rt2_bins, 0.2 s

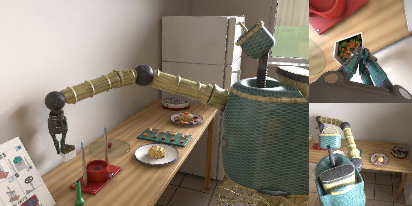R 974 -49 120, 1 -1 -100, 97 23 1, 5. Base. Camera 693 1181 717, -12 -94 -30, -99 13 0

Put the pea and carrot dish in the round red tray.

0 104 99 128 128 128 195 255 128 128 128
